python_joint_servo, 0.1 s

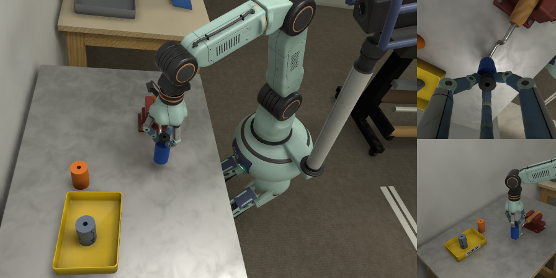R joints -12 4 93 -2 71 -151, 432 84 140, 0 0 -100, -96 30 0, 26, tips 0 -20 147, 20 11 146, -17 10 146. Torso joints 148. Base. Camera 706 622 828, -42 -53 -73, -88 42 20
arm.servo_j([-0.202, 0.073, 1.624, -0.037, 1.245, -2.632])
arm.gripper.move(0.026)
arm.move_thumb(0.000, -0.020, 0.147)
arm.move_index(0.020, 0.011, 0.146)
arm.move_middle(-0.017, 0.010, 0.146)
torso.move(0.148)
base.move(0.000, 0.000, 0.000)

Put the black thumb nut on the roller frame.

arm.servo_j([-0.199, 0.077, 1.624, -0.040, 1.240, -2.168])
arm.gripper.move(0.010)
arm.move_thumb(0.000, -0.010, 0.142)
arm.move_index(0.007, 0.004, 0.140)
arm.move_middle(-0.005, 0.001, 0.140)
